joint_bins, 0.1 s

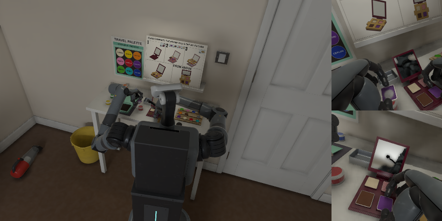R joints 74 27 -67 87 -138 76 -78, 573 119 8, 6 34 -94, 95 -32 -5, 13, tips 18 26 108, 26 66 109, 6 44 69, -13 41 60. L joints 20 34 6 111 60 -80 13, 602 249 83, 4 -44 -90, -96 24 -16, 13, tips 17 -25 108, 26 -65 109, 6 -44 69, -13 -41 60. Torso joints 480. Base. Camera -677 -51 1021, 79 7 -61, 13 -99 6

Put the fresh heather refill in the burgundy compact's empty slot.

128 128 128 128 128 128 128 30 128 128 128 128 130 130 128 128 128 128 128 128 128 128 128 128 128 128 128 24 128 128 128 128 128 128 128 128 128 128 128 128 128 128 128 128
